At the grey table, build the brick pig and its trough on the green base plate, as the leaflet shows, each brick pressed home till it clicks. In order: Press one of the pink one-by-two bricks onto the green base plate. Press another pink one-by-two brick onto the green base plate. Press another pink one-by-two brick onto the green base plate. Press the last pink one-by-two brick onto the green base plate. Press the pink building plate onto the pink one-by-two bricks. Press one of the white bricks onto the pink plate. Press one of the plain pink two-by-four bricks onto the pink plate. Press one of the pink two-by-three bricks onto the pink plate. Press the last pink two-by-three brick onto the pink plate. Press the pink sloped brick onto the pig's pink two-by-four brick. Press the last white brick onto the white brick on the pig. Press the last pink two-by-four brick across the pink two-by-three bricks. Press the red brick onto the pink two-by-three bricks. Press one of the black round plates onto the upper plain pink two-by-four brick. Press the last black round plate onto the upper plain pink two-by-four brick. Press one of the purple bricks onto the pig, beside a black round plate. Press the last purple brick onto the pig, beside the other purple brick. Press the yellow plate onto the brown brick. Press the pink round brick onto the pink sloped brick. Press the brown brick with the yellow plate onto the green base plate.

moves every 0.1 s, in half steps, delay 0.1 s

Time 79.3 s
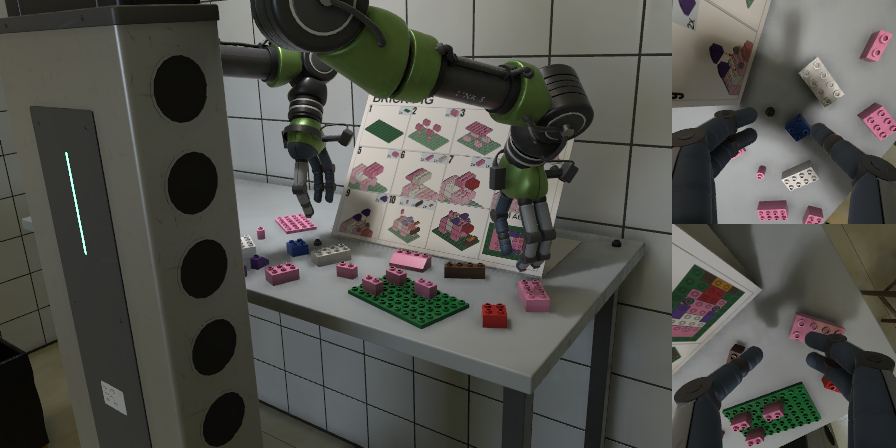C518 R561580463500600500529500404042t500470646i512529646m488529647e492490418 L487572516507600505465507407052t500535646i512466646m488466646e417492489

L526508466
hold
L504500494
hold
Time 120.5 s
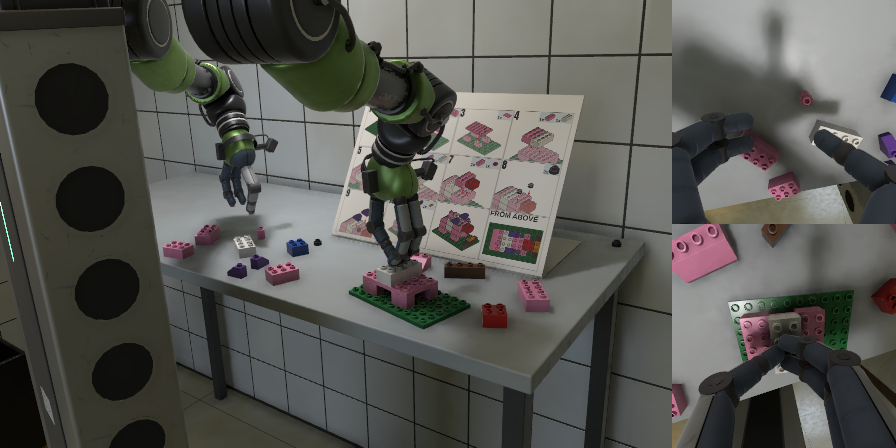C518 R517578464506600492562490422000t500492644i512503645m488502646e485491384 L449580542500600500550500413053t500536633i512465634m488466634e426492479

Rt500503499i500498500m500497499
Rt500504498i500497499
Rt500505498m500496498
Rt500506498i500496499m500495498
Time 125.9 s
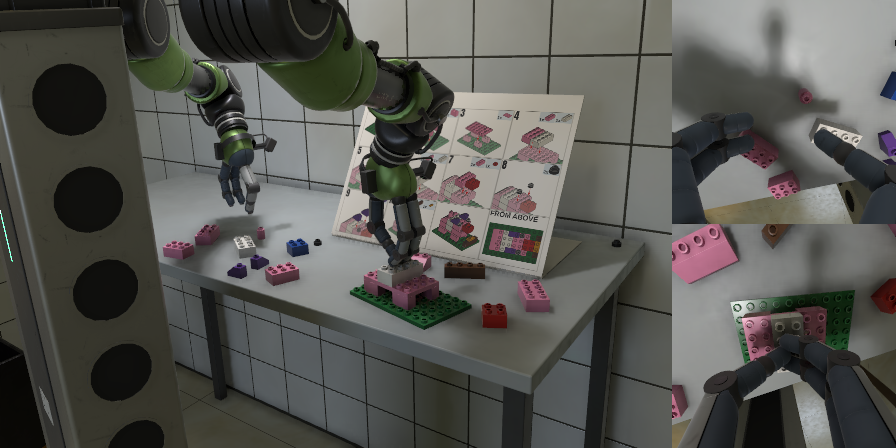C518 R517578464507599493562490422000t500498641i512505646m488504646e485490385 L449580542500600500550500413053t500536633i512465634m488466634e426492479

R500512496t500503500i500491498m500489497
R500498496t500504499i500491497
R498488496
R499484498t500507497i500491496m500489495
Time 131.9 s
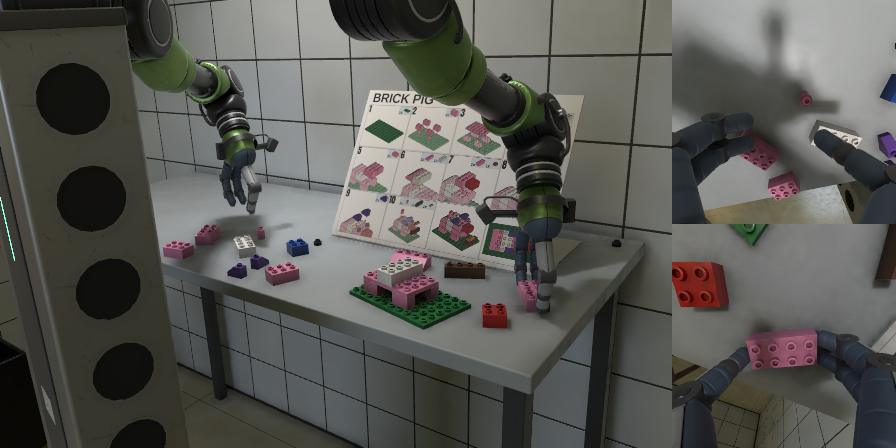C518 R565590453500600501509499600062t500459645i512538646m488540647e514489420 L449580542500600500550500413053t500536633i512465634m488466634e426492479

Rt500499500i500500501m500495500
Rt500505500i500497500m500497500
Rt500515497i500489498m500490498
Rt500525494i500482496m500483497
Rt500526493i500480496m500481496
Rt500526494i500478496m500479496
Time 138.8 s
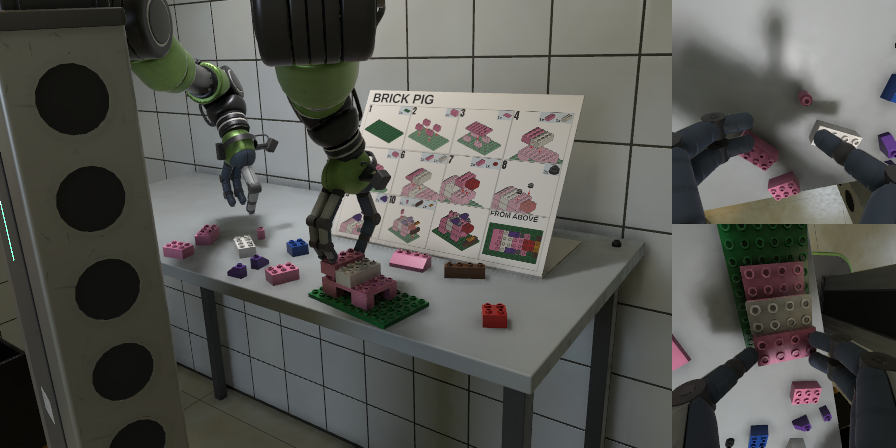C518 R498578471488598483427480435048t500466645i512532646m488532646e495492388 L449580542500600500550500413053t500536633i512465634m488466634e426492479

R499506498
R499506498
R499508498
R499508498
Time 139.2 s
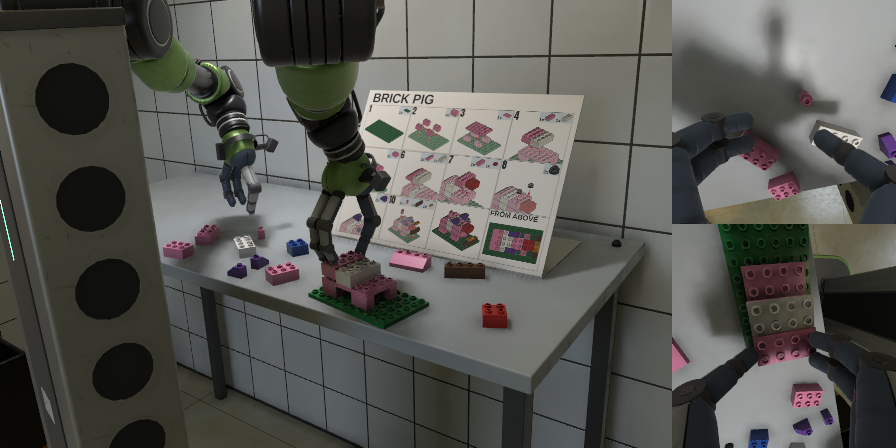C518 R498579472488598482427479435048t500466645i512532646m488532646e495492389 L449580542500600500550500413053t500536633i512465634m488466634e426492479

R499510498
R499512498
R499514498t500515498i500483496
hold
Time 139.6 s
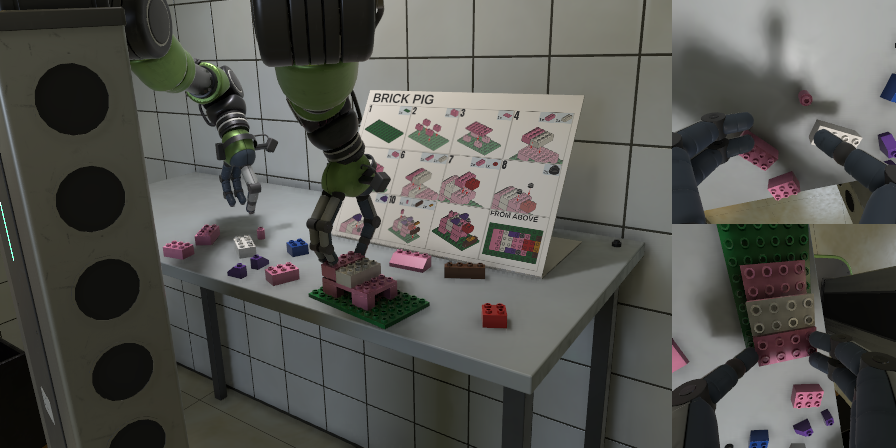C518 R498579472488598482427479435048t500467645i512533646m488532646e495492389 L449580542500600500550500413053t500536633i512465634m488466634e426492479

hold
Rt500516496i500486498m500487497
hold
R498510496
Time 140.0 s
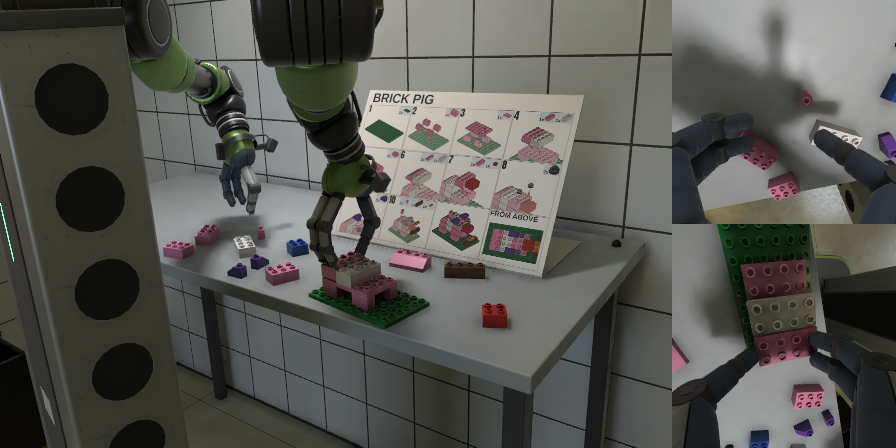C518 R498579472488598482427479435048t500468644i512534646m488533646e495492390 L449580542500600500550500413053t500536633i512465634m488466634e426492479

R498508496
Rt500514497i500484497m500485497
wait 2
R498504496t500507499i500492499m500492499
R498502496t500501500i500500501m500501500
R497494495t500499500i500502500m500502500
R497484495t500497500i500503500m500503500
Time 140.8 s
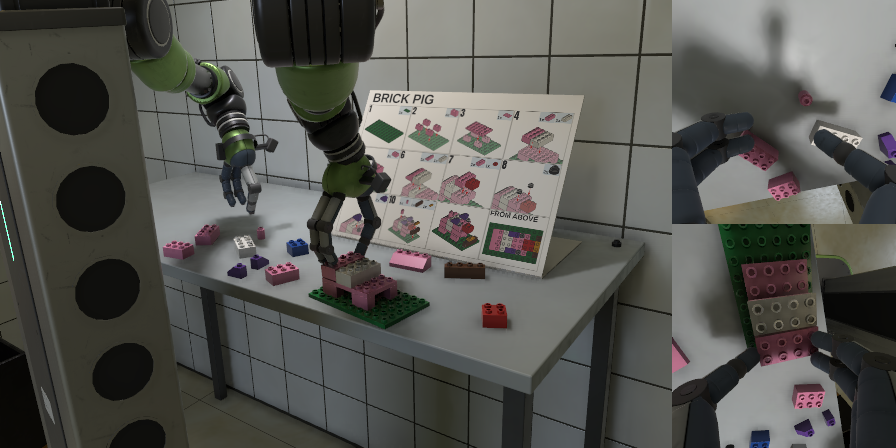C518 R498580472488598482427479435049t500468644i512535646m488534647e495492390 L449580542500600500550500413053t500536633i512465634m488466634e426492479

R498476496t500497500i500503500m500503500
R499470498i500501500m500502500
Rt500497501
R499488498t500497501
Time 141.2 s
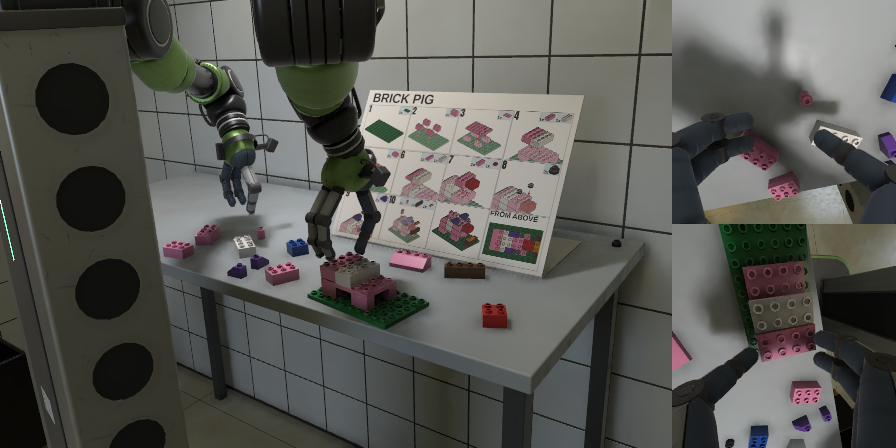C518 R498577472488598482427479435054t500466644i512537647m488537647e495492388 L449580542500600500550500413053t500536633i512465634m488466634e426492479

Rt500497501
hold
hold
R497500495509498496500t500509500i500492500m500492500
R498500492518496491500t500512500i500488500m500488500
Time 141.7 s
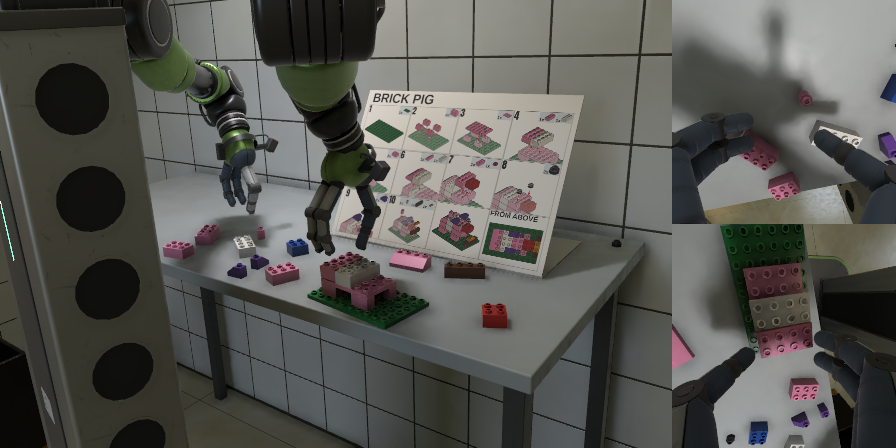C518 R498575472488598482427479435058t500462645i512537647m488537647e495492388 L449580542500600500550500413053t500536633i512465634m488466634e426492479

R497502488524496486500t500511500i500488500m500488500
R497502488527496487500t500506499i500495499m500495499
R497508488520498491500t500502500i500498500m500497500
R499512494t500505499i500496499m500496499
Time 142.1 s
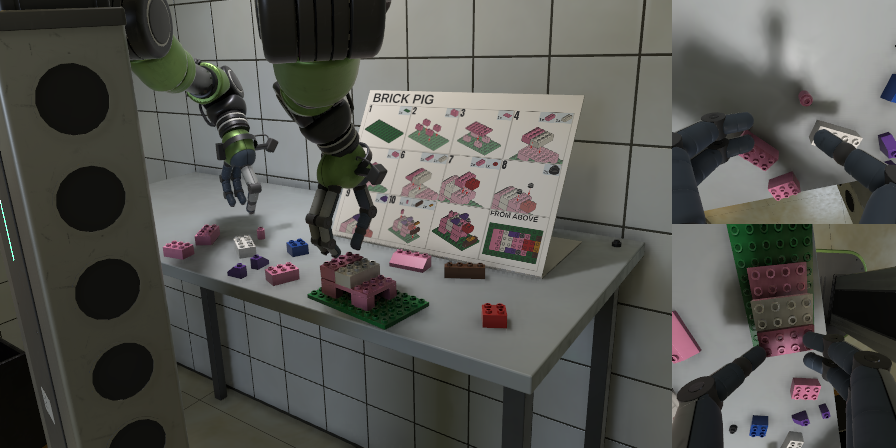C518 R497575471494600493427491432035t500474645i512526646m488526647e496490382 L449580542500600500550500413053t500536633i512465634m488466634e426492479

R499522498t500512497i500491498m500490498
R500528500t500501500i500499500m500499500
R499532498t500496501
R498532496t500493502i500502501m500504502
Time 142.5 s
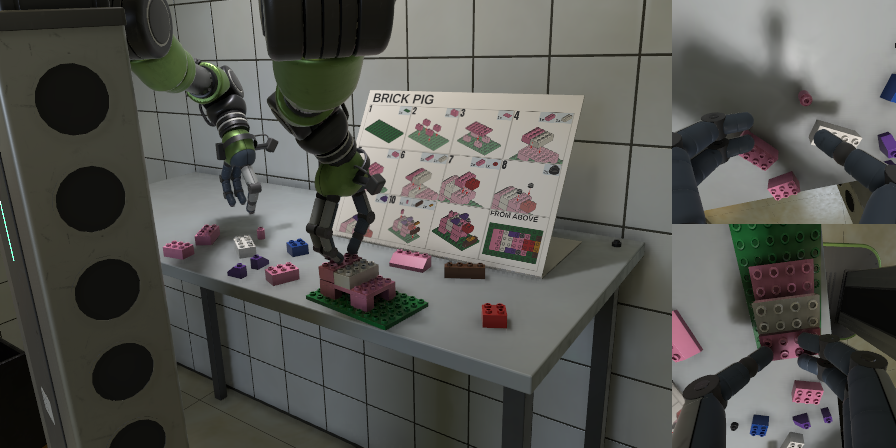C518 R497578470496600498427496431023t500481644i512522645m488520645e497490380 L449580542500600500550500413053t500536633i512465634m488466634e426492479

R500532496t500493502m500505503
Ri500503502m500506503
Rt500493502i500503502m500507504
R499526498t500492503m500508505
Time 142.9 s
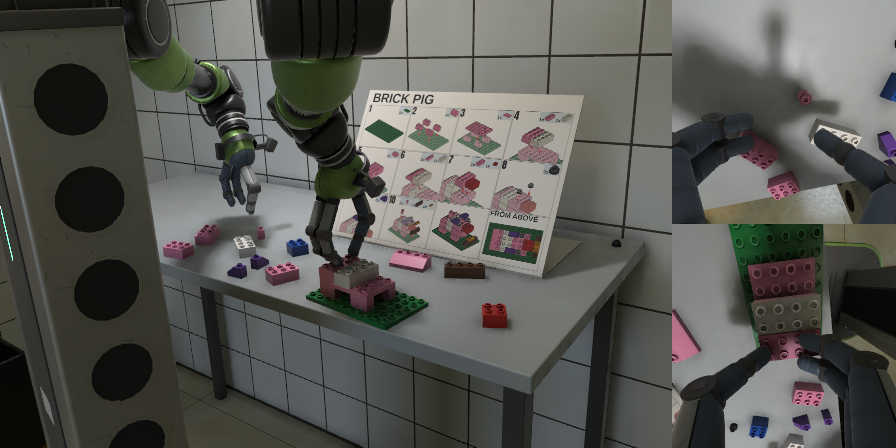C518 R497579470496600498428496431026t500479644i512523646m488520643e497490380 L449580542500600500550500413053t500536633i512465634m488466634e426492479

R499514498t500491503i500503502m500509506
R499502498t500490503m500510506
R499490498t500490503m500511506
R499484498t500499500i500503501m500512506
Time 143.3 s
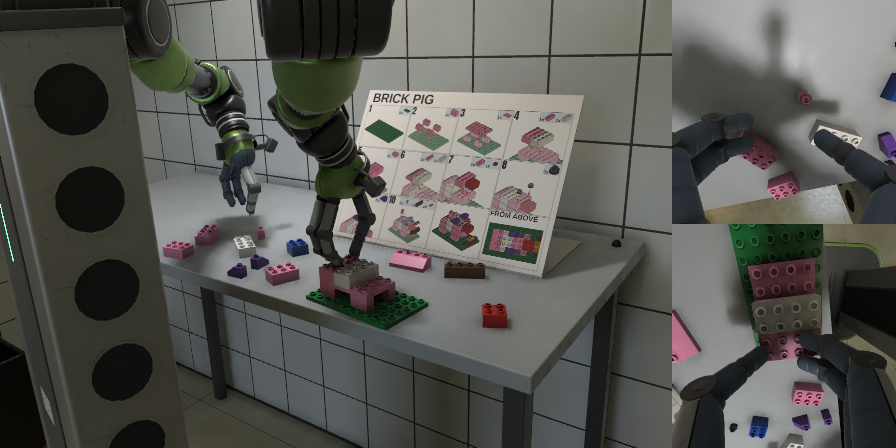C518 R498578470496600498428495431031t500473646i512523647m488520644e497490380 L449580542500600500550500413053t500536633i512465634m488466634e426492479

R498484496t500504499i500501500m500512505
Rt500505499i500499499m500501500
Rm500495497
Rm500493496
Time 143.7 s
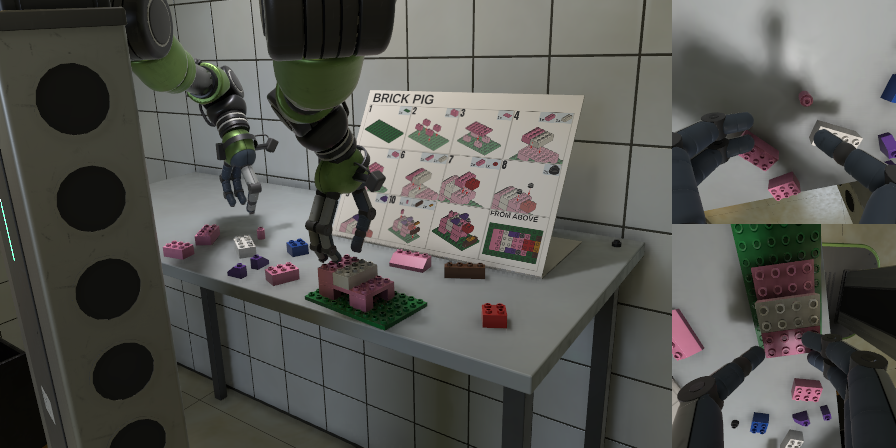C518 R497576470496600498427495431038t500473646i512525647m488531650e497490379 L449580542500600500550500413053t500536633i512465634m488466634e426492479

Rm500496498
hold
R501494497 L505500496t500495497i500505497m500505497
R502484495 L515500489
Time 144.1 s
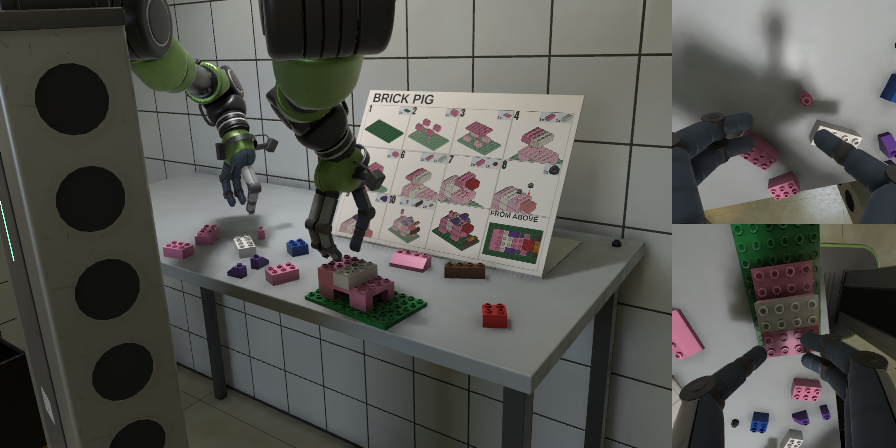C518 R497576470496600498427495431033t500474646i512524647m488524647e497490379 L449580542500600500550500413053t500536633i512465634m488466634e426492479

R514478478501508497500 L536500472i500505497
R533480449501518497500 L562500453t500501500i500499500m500499500
R557488418501534497500 L584500430t500495498i500504499m500504499
R576496389501550497500 L599500405t500499499i500501500m500501500
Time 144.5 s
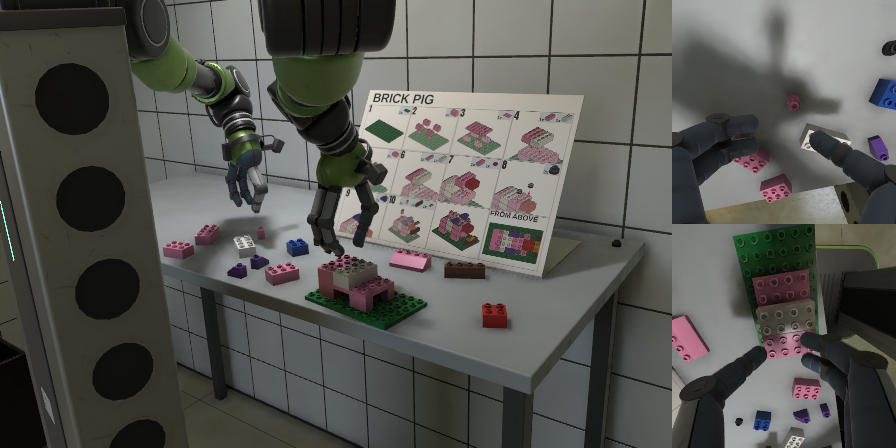C518 R499573467497600498425496434033t500474646i512524647m488524647e497489376 L454580539500600500550500413044t500532630i512470631m488470631e424492477

R587502371501564497500 L596500380499502498500t500495498i500504499m500503499
R594508361500574496500 L582500360t500501500i500501500m500499500
R593510359500578496500 L556500346m500499500
R592512362500578496500 L526500340t500501501i500499500m500499500
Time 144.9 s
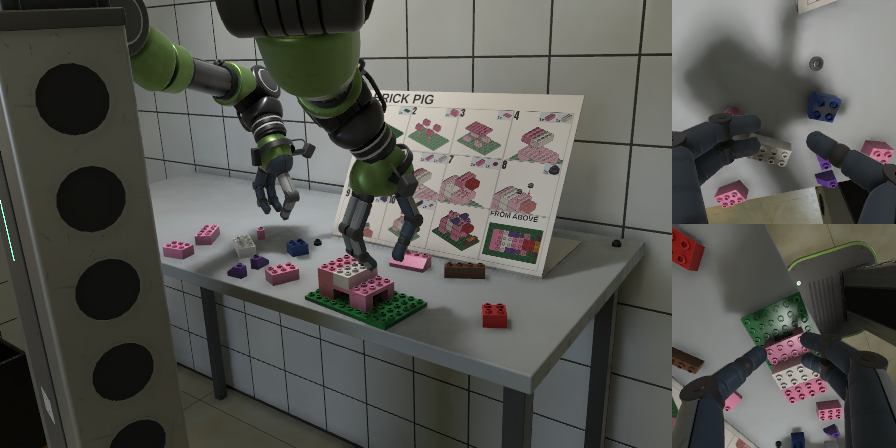C518 R513573449497600499408497460033t500474646i512524647m488524647e490484363 L469580523499600500549501413039t500528629i512472631m488472630e416490473

R586512369500572496500 L502500344498502496500
R580510378499562494500 L481502356
R569508397497548495500 L473502380
R552506423498534496500 L474502411m500501500
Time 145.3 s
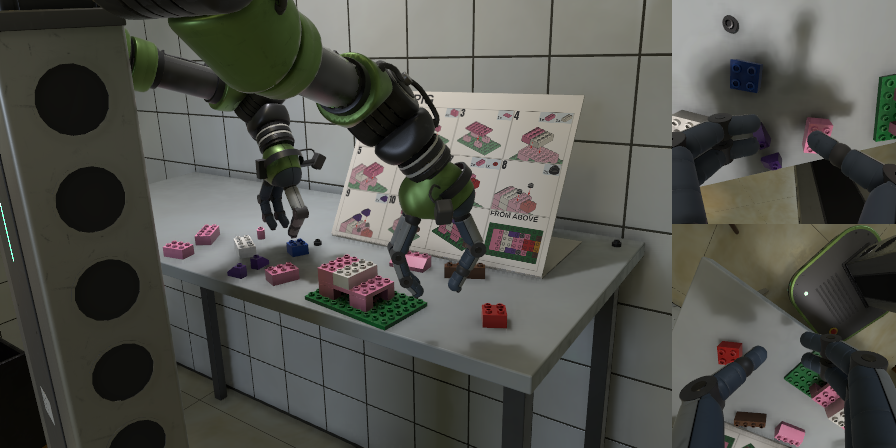C518 R528575428498600501400498499033t500474646i512524647m488524647e470481362 L473580498499600500549500413041t500529630i512471631m488471630e400486471

R536504450498520496500 L483500444
L491500471
R512502488
hold
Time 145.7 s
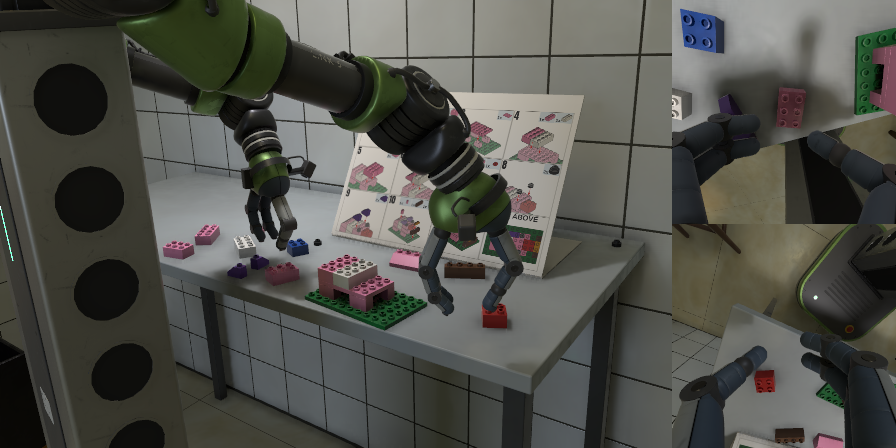C518 R534576418500600500401500515033t500474646i512524647m488524647e459480371 L469580486500600500548500412041t500529630i512471631m488472630e390484475

hold
hold
hold
hold
hold
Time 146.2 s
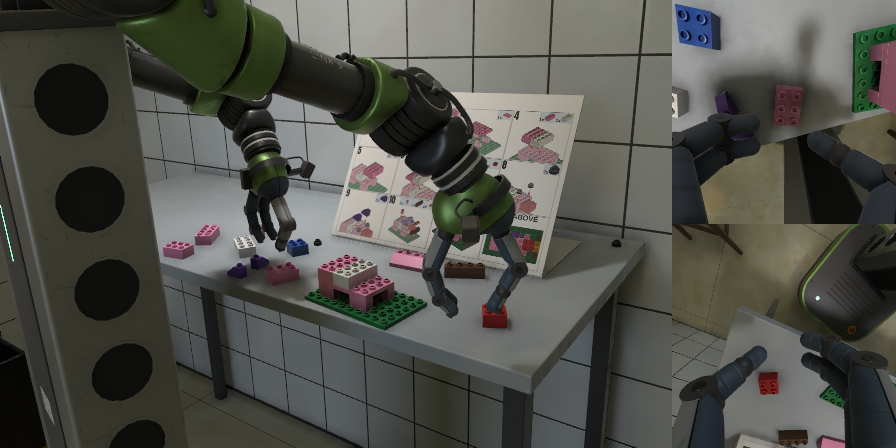C518 R535576417501600500401501515033t500474646i512524647m488524647e458480372 L469580486500600499548499412040t500529630i512471631m488472630e390483475

L502500499
hold
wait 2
L501512502t500496500i500503500m500503500
L503526501t500495500i500505500m500505500
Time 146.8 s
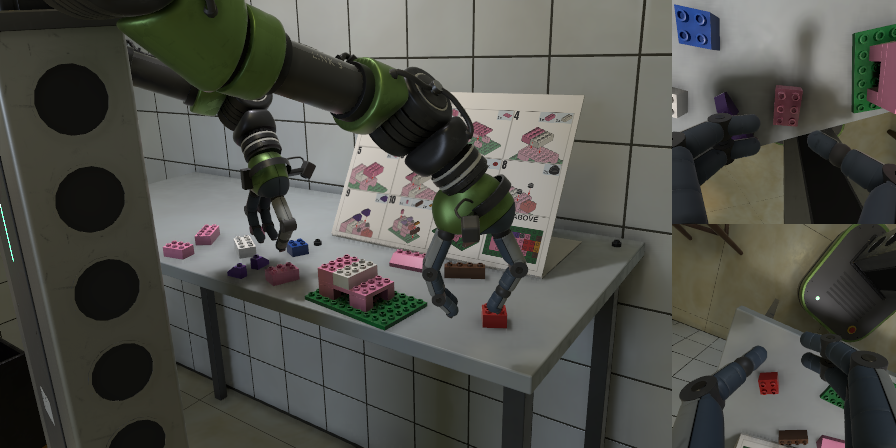C518 R535576417501600500401501515033t500474646i512524647m488524647e458480372 L469580486500600499548499412040t500529630i512471631m488472630e390483475

L502542499t500495500i500505500
L502548499t500495500i500505500m500505500
L500546500t500499500i500501500m500500501
L500538500t500496498i500503499m500502499
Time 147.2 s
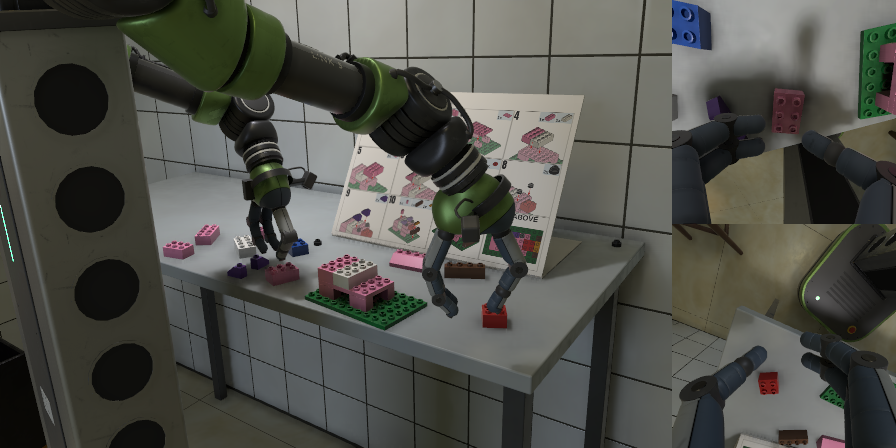C518 R535576417501600500401501515033t500474646i512524647m488524647e458480372 L470586486500600499548499412030t500524630i512476631m488477630e392485476

L500524500t500498500i500503500m500503500
Lt500497499i500502499m500503499
L500504500t500495498i500504499m500504499
Lt500500501i500501500m500501500
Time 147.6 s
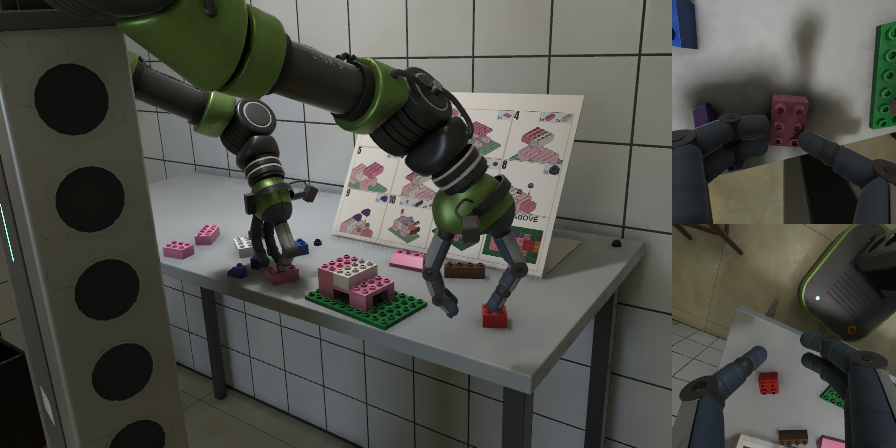C518 R535576417501600500401501515033t500474646i512524647m488524647e458480372 L470590486500600499548499413024t500521629i512479630m488479630e395486477

hold
Li500499501m500499501
Lt500496501i500504501m500504501
Lt500495500
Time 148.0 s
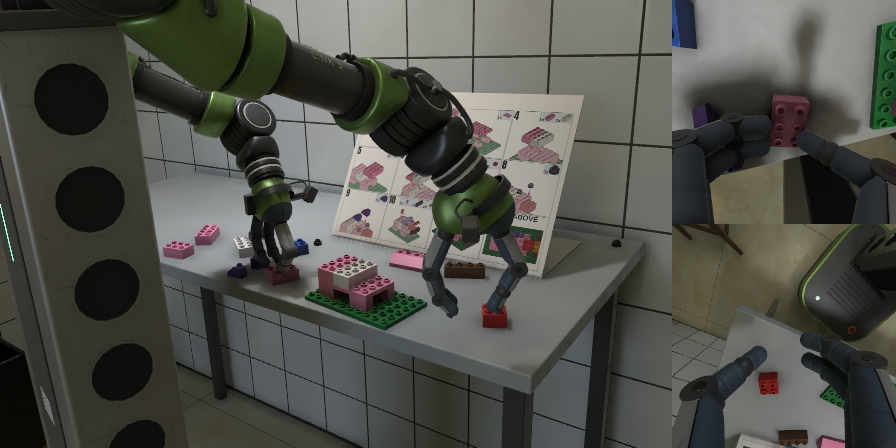C518 R535576417501600500401501515033t500474646i512524647m488524647e458480372 L470591486500600499548499413022t500520629i512480630m488481630e395486477

Lt500495500i500505500m500505500
Lt500495500i500505500m500505500
Lt500499500i500501500m500501500
Lt500495497i500504498m500504498
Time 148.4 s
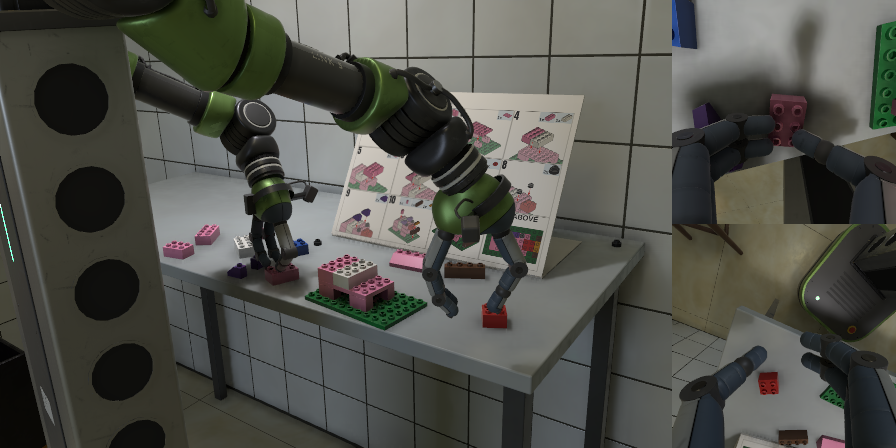C518 R535576417501600500401501515033t500474646i512524647m488524647e458480372 L470590486500600499548499412015t500516630i512484631m488484631e395486477

Lt500491494i500507496m500507496
Lt500488492i500510495m500509495
hold
Lm500509495
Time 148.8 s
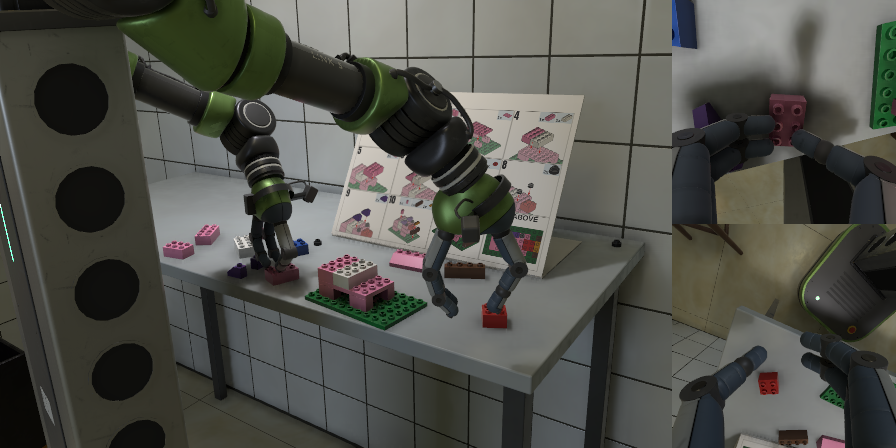C518 R535576417501600500401501515033t500474646i512524647m488524647e458480372 L470590486500600499548499412014t500515630i512484631m488484631e395486477

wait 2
R509496505 L500490500
R519490509 L500478500
R542478518 L504456498500508500500t500489493i500509495m500508496
R563468526 L509438491500520500500t500491495i500508496m500507497
R588456536 L530422475500542500500
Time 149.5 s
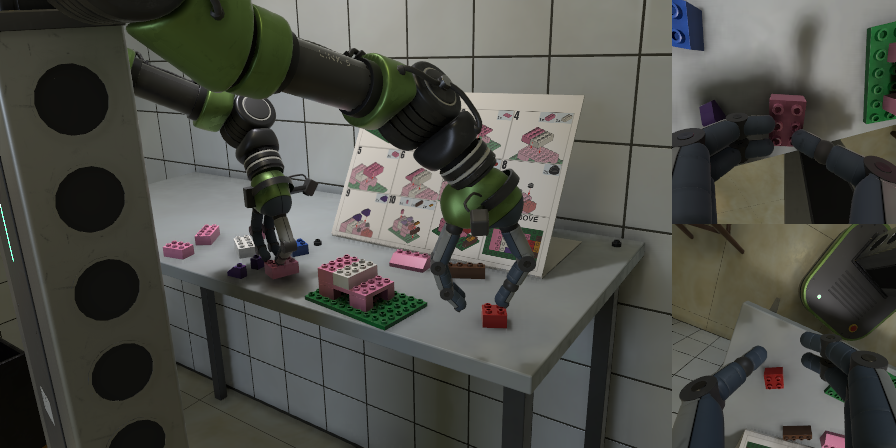C518 R539574419501600500401501515033t500474646i512524647m488524647e459481373 L470586486501600499547499412014t500515630i512484631m488484631e393485477

R605448541 L549418455500564500500
R607448540 L572430437500580500500
R597452536 L584450425501588502500t500489493i500509495m500508496
R573464528 L592472419501592502500t500488493i500510495m500509496
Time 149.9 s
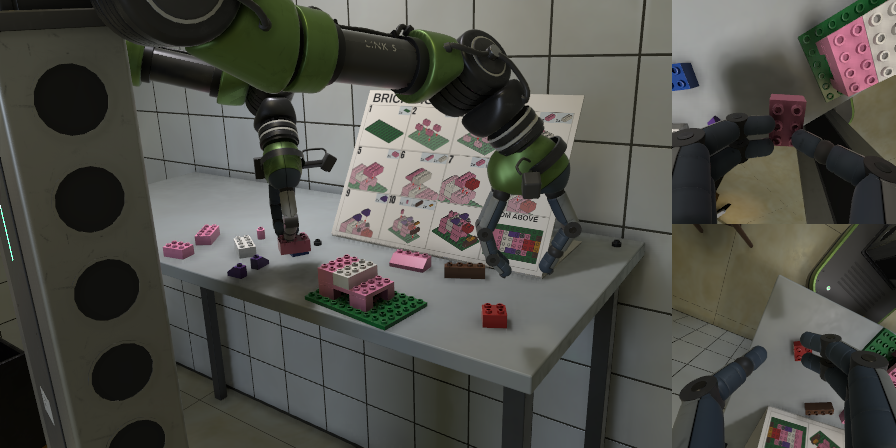C518 R554566425501600500401501515033t500474646i512524647m488524647e466486383 L478574479501600500514500401014t500515630i512484631m488484631e394486483

R551474518 L594486414499594503500t500488492
R527486510 L595496411498594501500
L595500411498592501500m500509495
L585504418500580500500
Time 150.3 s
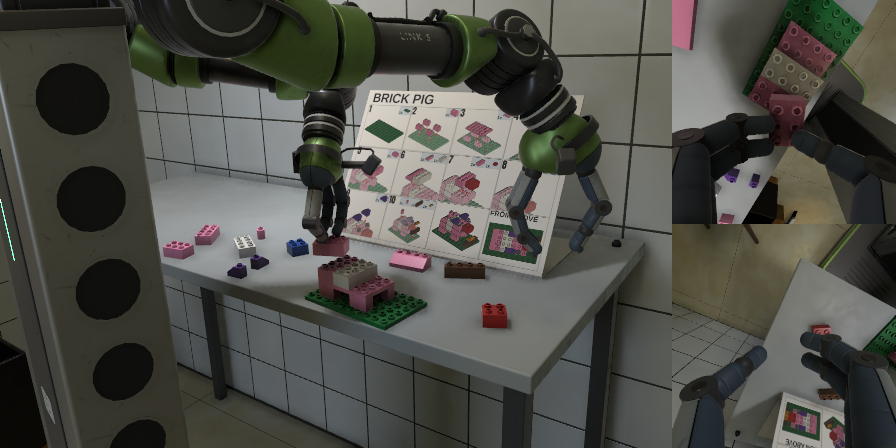C518 R563562429501600500401501515033t500474646i512524647m488524647e472489388 L493572466500600500463500407014t500515629i512484631m488484631e414492490

L575506429500564500500
L555512448498548501500
L538518464498534501500t500491495i500508496m500507497
L517526481
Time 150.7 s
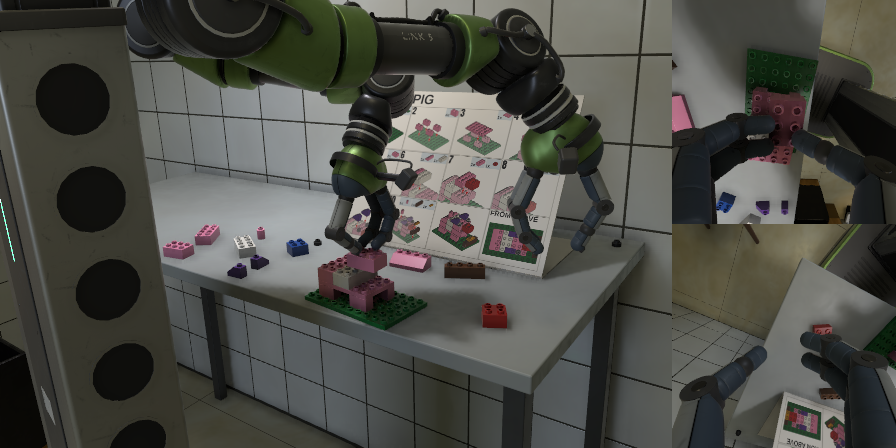C518 R563562429501600500401501515033t500474646i512524647m488524647e472489388 L505574455500600500433500426014t500515629i512484631m488484631e436492487

L504530494
L495532503499504498500
L491528509
hold
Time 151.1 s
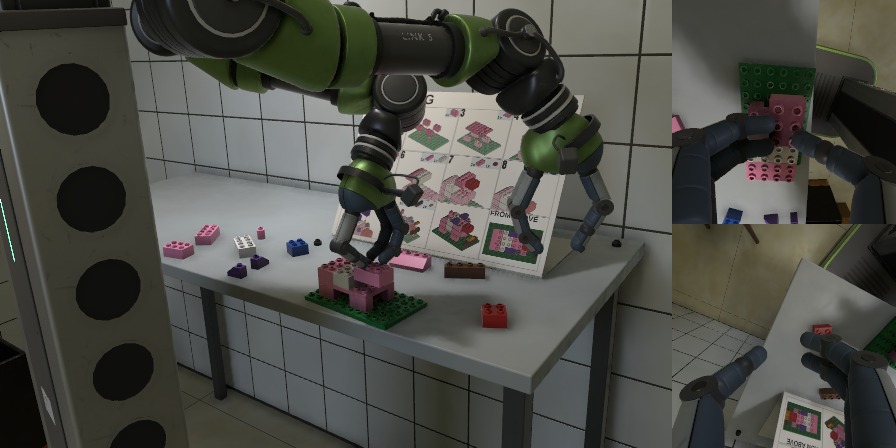C518 R563562429501600500401501515033t500474646i512524647m488524647e472489388 L506579454499600500428500430014t500515630i512484631m488484631e441491486

hold
L496502502
hold
hold
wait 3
